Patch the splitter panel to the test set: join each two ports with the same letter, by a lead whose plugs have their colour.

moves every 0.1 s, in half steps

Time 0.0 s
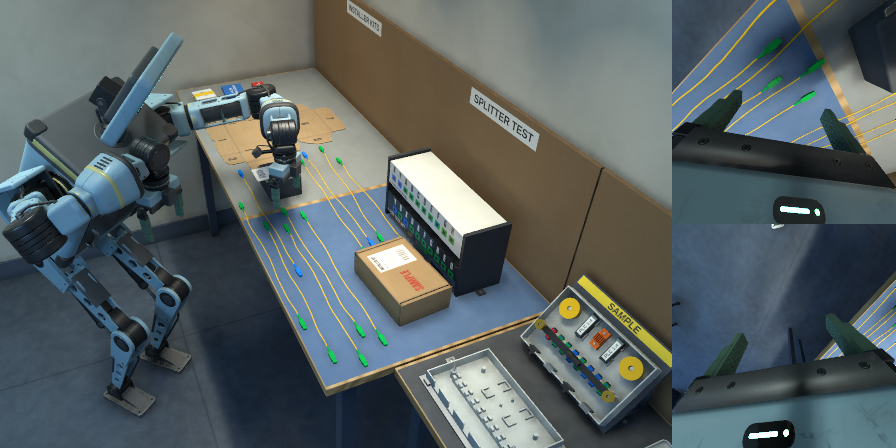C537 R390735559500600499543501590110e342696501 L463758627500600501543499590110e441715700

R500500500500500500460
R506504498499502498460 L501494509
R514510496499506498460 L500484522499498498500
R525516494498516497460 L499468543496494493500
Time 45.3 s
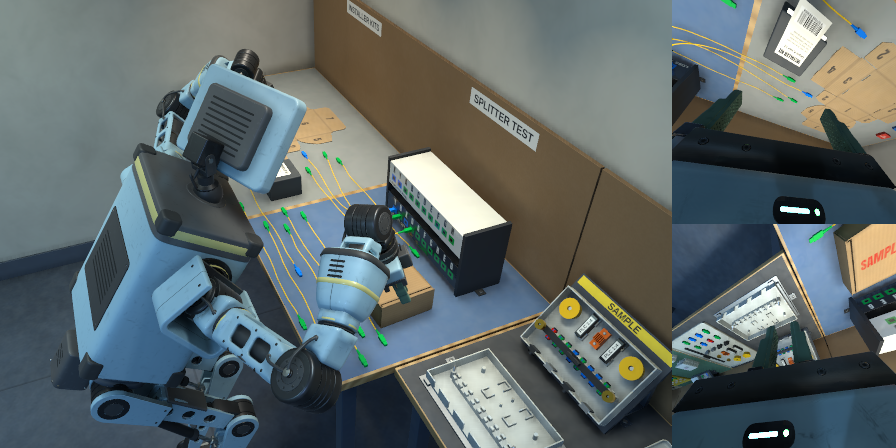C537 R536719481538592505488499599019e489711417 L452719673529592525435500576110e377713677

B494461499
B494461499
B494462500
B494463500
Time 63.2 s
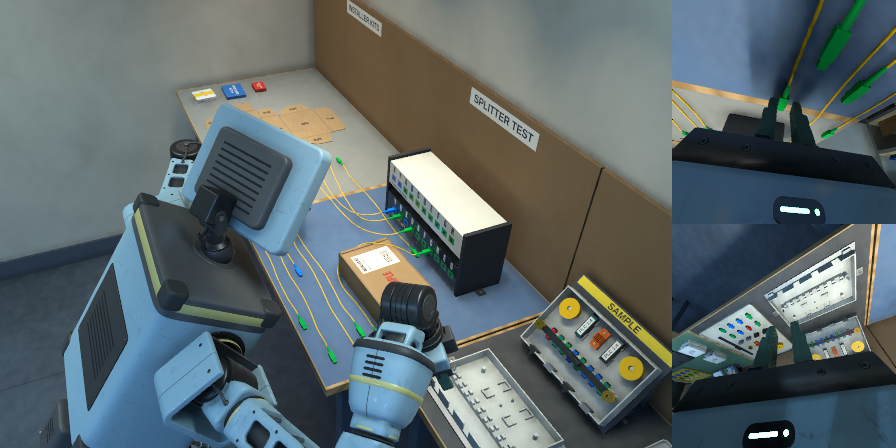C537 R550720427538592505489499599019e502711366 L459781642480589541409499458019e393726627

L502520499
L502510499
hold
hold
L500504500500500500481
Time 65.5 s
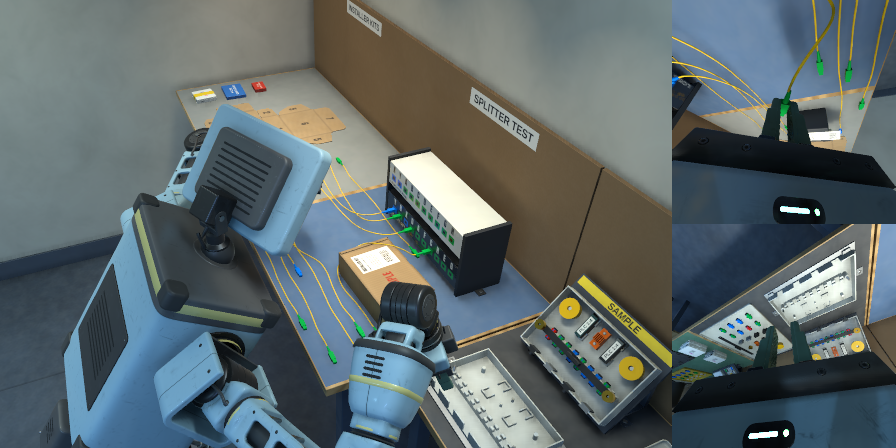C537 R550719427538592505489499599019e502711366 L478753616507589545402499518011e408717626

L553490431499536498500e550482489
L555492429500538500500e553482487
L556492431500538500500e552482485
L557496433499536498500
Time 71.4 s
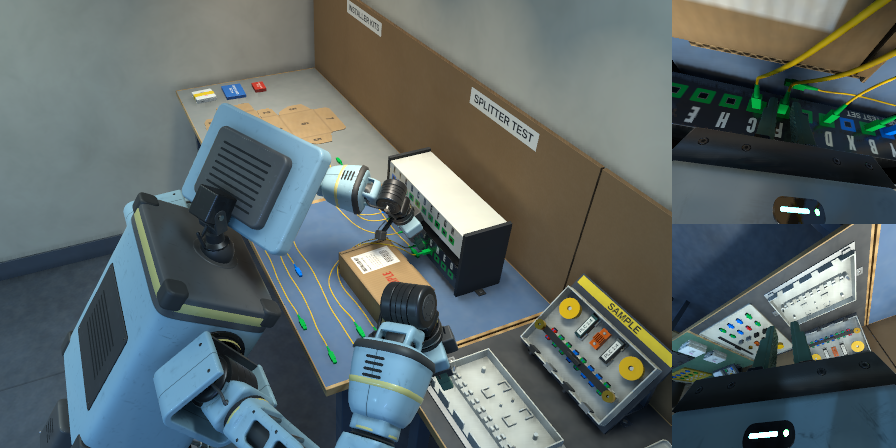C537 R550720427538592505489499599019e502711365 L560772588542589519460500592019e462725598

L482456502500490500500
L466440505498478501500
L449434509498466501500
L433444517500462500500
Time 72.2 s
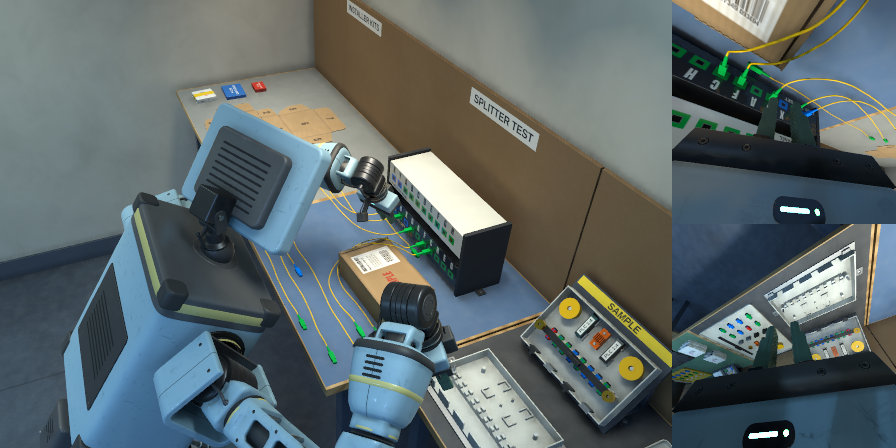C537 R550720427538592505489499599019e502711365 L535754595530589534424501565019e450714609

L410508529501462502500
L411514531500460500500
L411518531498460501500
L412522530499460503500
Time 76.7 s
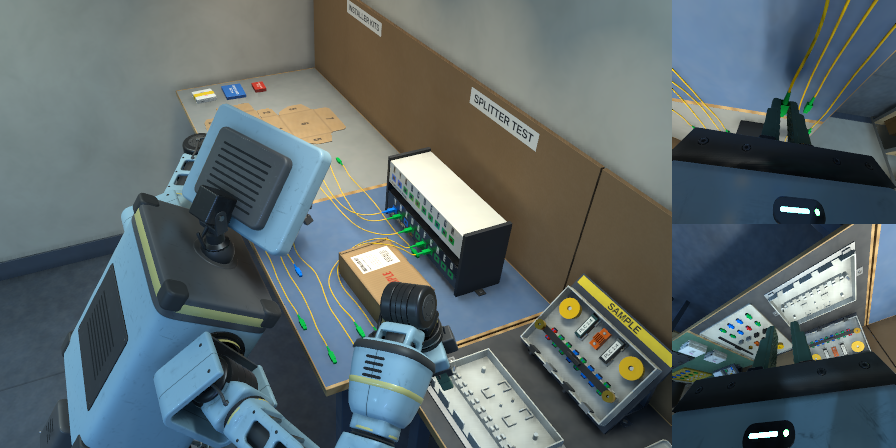C537 R550719427538592505489499599019e502711366 L465769614486589543405500469011e404721627

L538430430498532501500e548446490
L545444421500536500500e560440483
L548456415500536500500e565448480
L547466410500536500500e572462475
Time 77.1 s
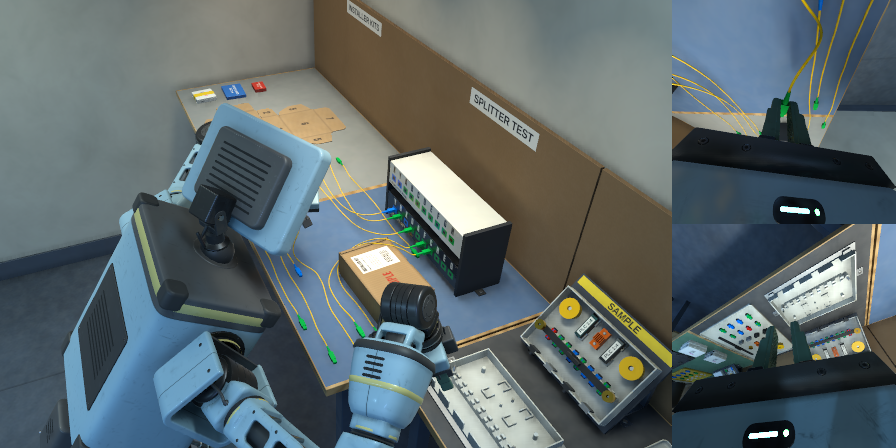C537 R550720427538592505489499599019e502711365 L475757597498589545400500495011e416710624

L551472408497536499500e574468471
L552480407498536501500e579468464
L552484407500536500500
L554486406499536498500
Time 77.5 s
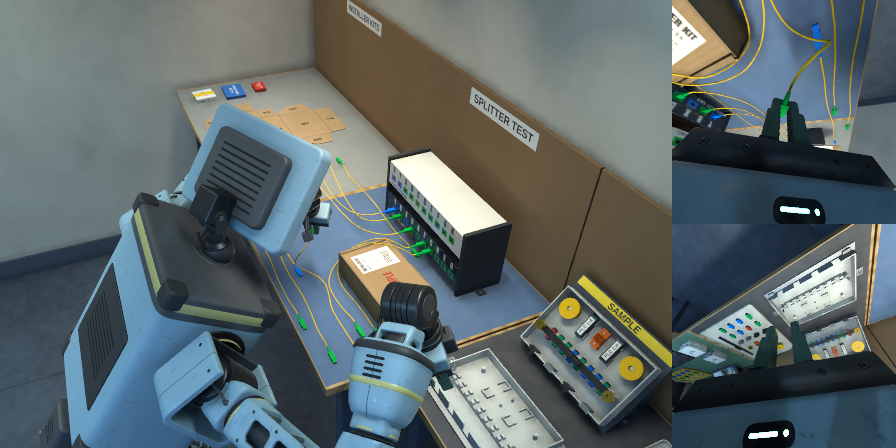C537 R550720427538592505489499599019e502711366 L485753579508589545402499519011e433703616

L554490406499536498500
L554492406500536500500
L554492406500538500500e566480444
L554492406499538498500
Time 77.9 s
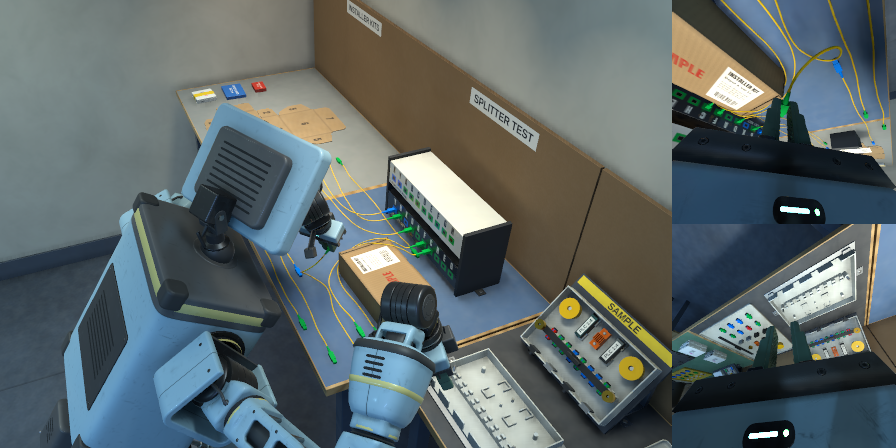C537 R550719427538592505489499599019e502711366 L498751556521589540413499548011e449699605

L555494408499536498500
L559498410498536501500
L565498413500536500500
L572500420499538498500
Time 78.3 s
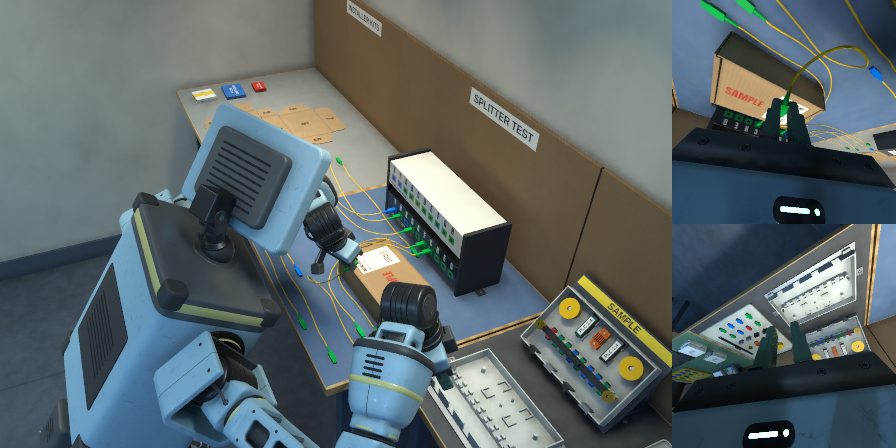C537 R550720427538592505489499599019e502711365 L511750537531589532429499570011e462699591

L578504433499538498500
L592508465499536498500e524510468
L600510497499536498500e515516486
L598510530499534498500e508538509
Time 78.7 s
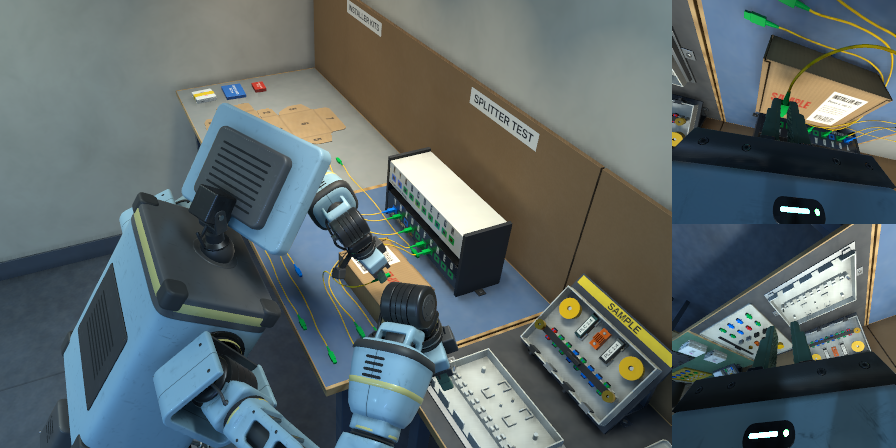C537 R550719426538592505489499599019e502711365 L528752530537590524448499585011e468702584

L591510553501530497500
L589508564501518497500
L588506567
L589508562
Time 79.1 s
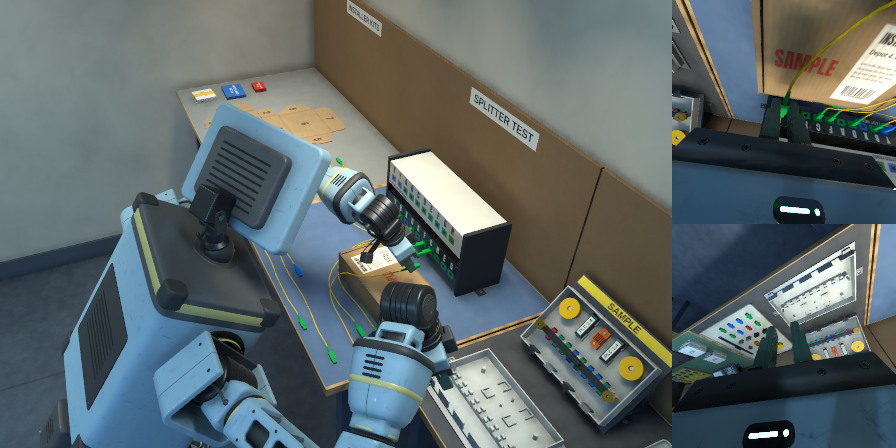C537 R550719427538592505489499599019e502711365 L550754543541589518461500592011e470708585

L589514557
L585528550
L572546542
L546560527
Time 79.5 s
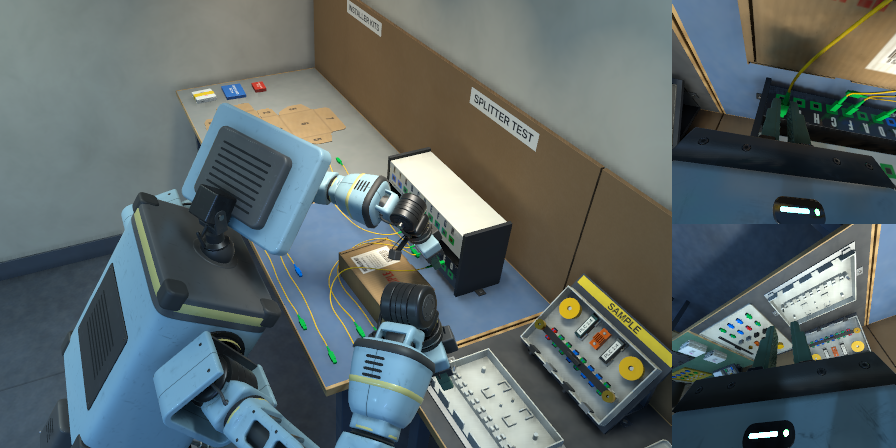C537 R550720427538592505489499599019e502711365 L567761552541590517461500592011e475715577

L521566515
L507556507
L502540503
L499522503
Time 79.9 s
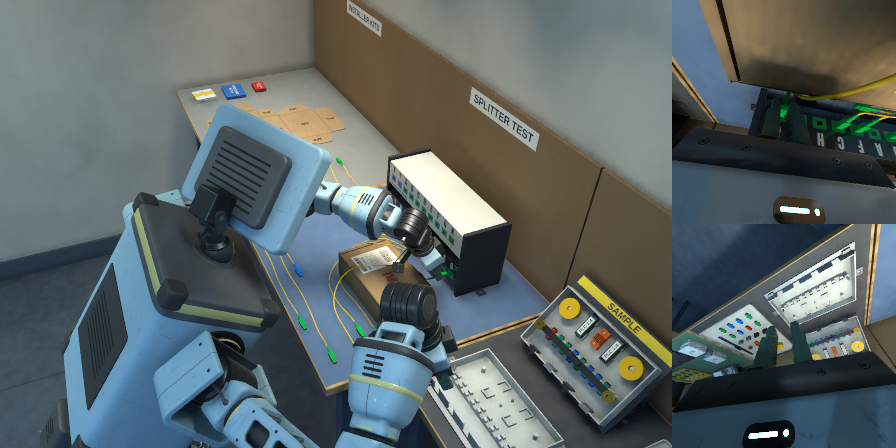C537 R550719427538592505489499599019e502711365 L569771553541589518460500592011e476721576

L498510501
L500504500
hold
hold
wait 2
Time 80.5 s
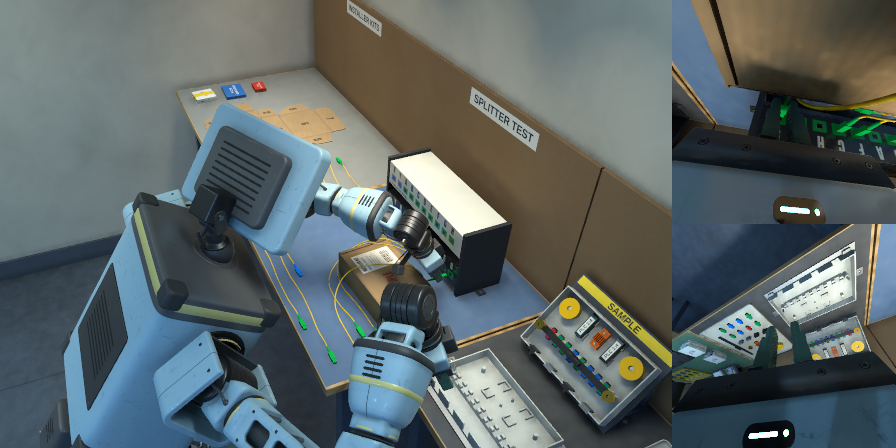C537 R550720427538592505489499599019e502711365 L569772553541589518460500592011e476722576

L506500501
L512502504
L515502505
L513500506
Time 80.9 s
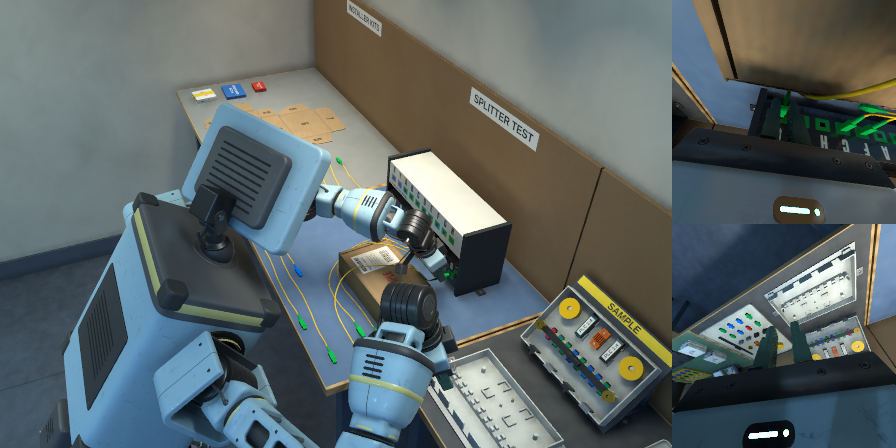C537 R550720427538592505489499599019e502711365 L571773554541589518460500592011e477722574

L512500507
L512500507
L514502510
L516502514
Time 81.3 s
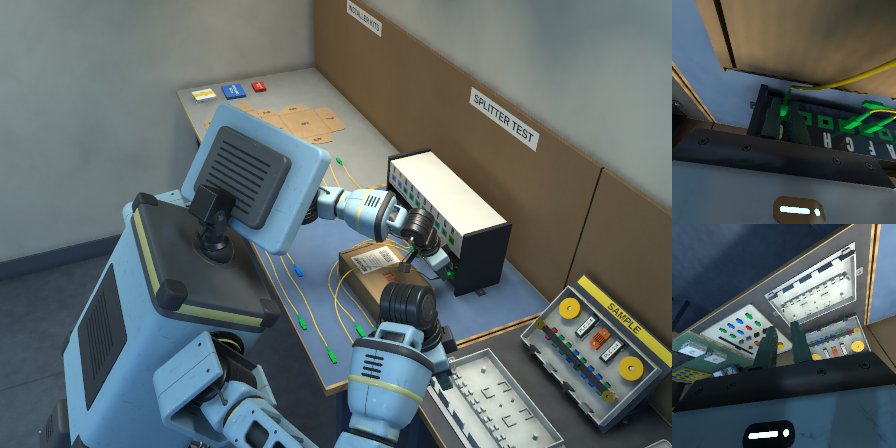C537 R550719426538592505489499599019e502711365 L573772554541590517461500592011e478723571

L517502515
L518502517
hold
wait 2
L509502511
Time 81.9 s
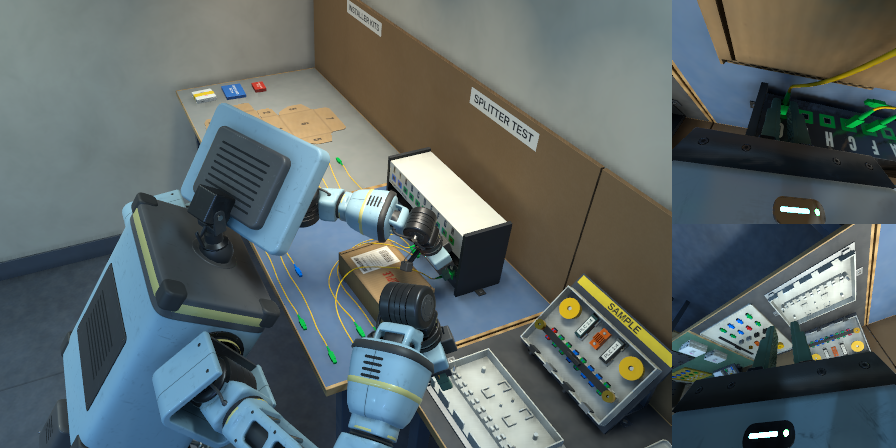C537 R550719426538592505489499599019e502711365 L574772555540590517461501592011e479723569

L504502507
L501500502
L497500499
hold
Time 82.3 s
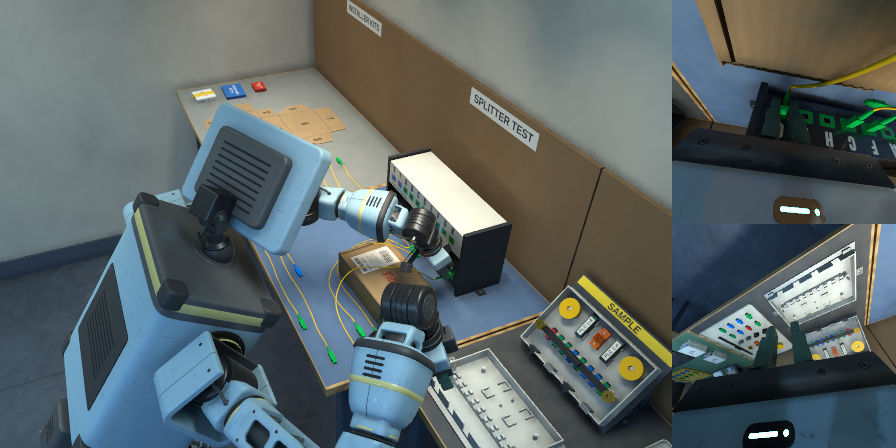C537 R550720427538592505489499599019e502711366 L574772555541589518460500592011e478723571

hold
L497500499501500502510
L497500499501500502508
L499498498
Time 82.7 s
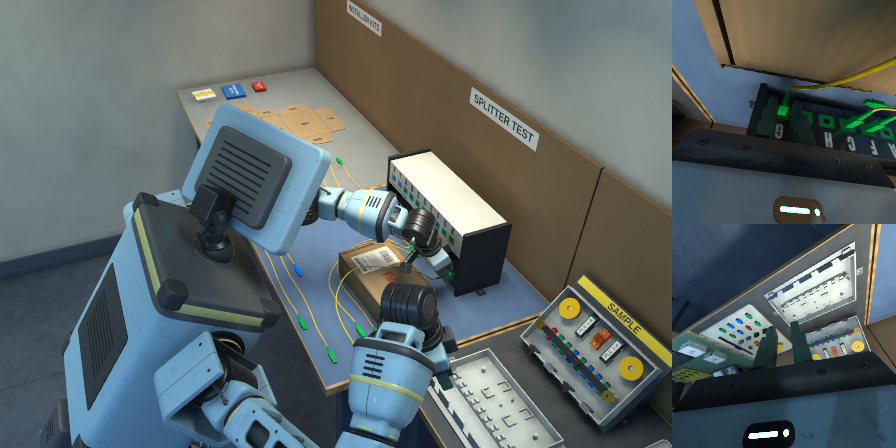C537 R550720427538592505489499599019e502711365 L574772555541589518460500592019e478723571

hold
L500496500
L496482500
L489462505
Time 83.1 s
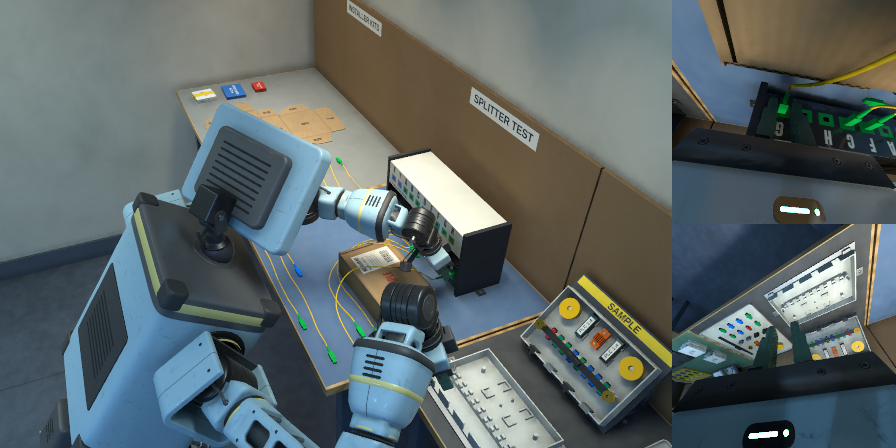C537 R550720427538592505489499599019e502711365 L573771555541589518460500592019e478722571

L470442519
L451430538500498500511
L435434554
L427444561498500501500
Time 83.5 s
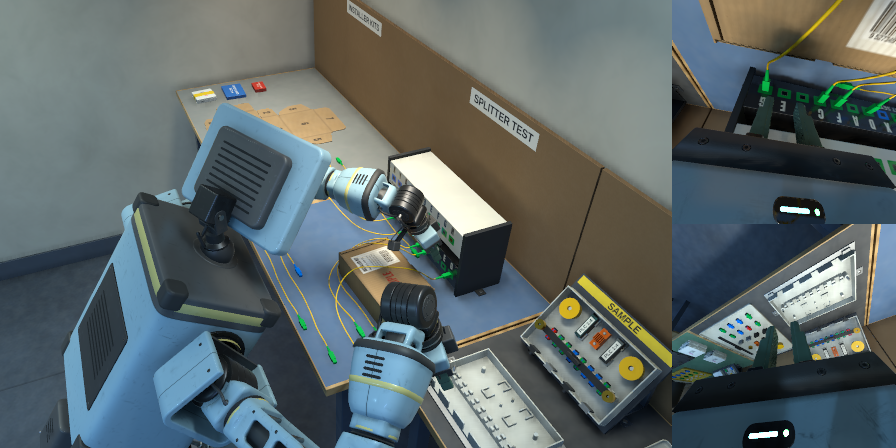C537 R550719427538592505489499599019e502711365 L564757562541589519460499592030e471714584

L423456566
L421464570
L418470572
L419474573
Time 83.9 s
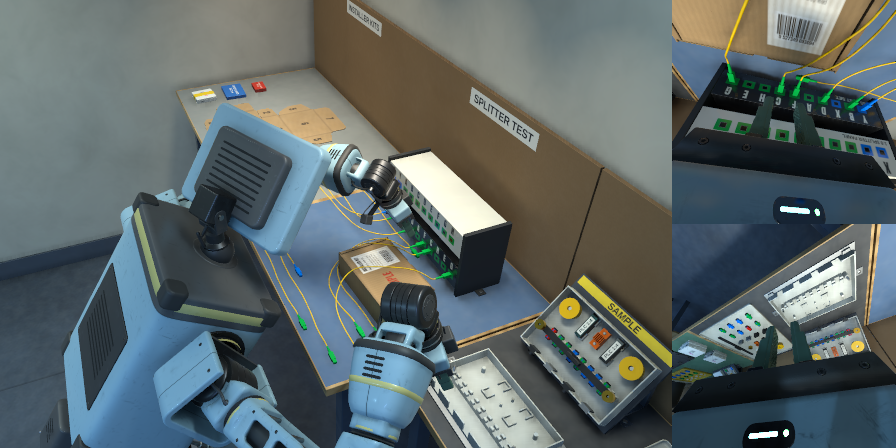C537 R550720427538592505489499599019e502711365 L549750575541589518460500592030e456710602

L417478574500494500500
L417482574500486500500
L415484576500476500500e423492547
L416488577501470502500e423490540
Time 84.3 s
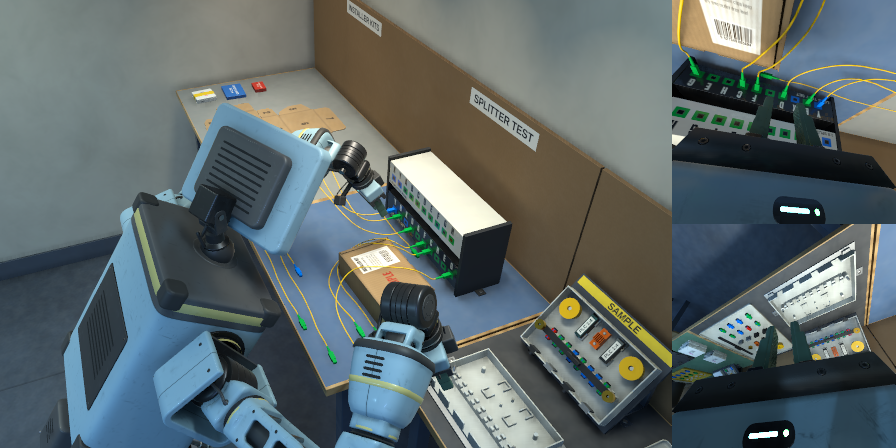C537 R550720427538592505489499599019e502711365 L531745591541589521454500589030e439709615

L415490578501468502500
L416492577498466501500
L416494577500466500500
L416496577501468502500
